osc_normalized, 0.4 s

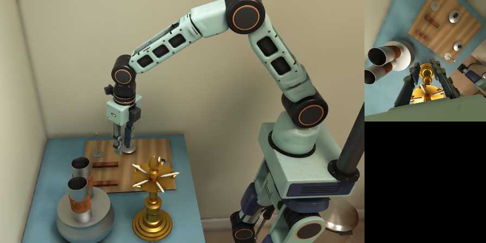R 564 -57 271, 5 -3 -100, -62 -79 -1, 35. Base. Camera 511 828 1053, -12 -78 -61, -99 10 6

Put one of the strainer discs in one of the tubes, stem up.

[-0.456, -0.236, -0.282, -0.042, -0.054, -0.001, 0.58, 0.000, 0.000, 0.000]
